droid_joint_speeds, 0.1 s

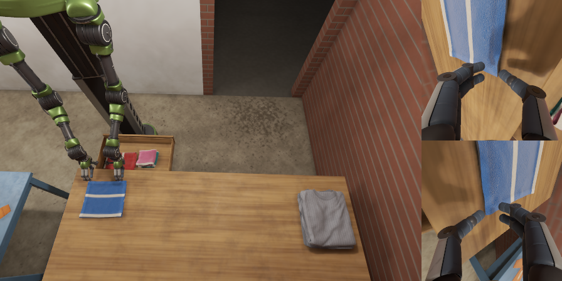R joints -19 4 64 0 -68 28, 520 -114 828, 64 -9 -76, 75 -11 65, 24, tips 0 -21 145, 12 20 147, -12 20 147. L joints -16 9 59 0 -66 8, 552 96 828, 64 -10 -76, -75 11 -65, 24, tips 0 21 145, 12 -20 146, -12 -20 146. Torso joints 835. Base. Camera 1107 620 2293, -45 7 -89, 15 99 0

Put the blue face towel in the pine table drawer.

[0.05, -0.02, 0.29, 0.07, -0.40, -0.07, 0.81, 0.000, 0.000, 0.000, 0.000, 0.000, 0.000, 0.000, 0.000, 0.000, -0.01, 0.00, 0.27, -0.04, -0.45, 0.02, 0.81, 0.000, 0.000, 0.000, 0.000, 0.000, 0.000, 0.000, 0.000, 0.000, 0.000, 0.000, 0.000, 0.00]
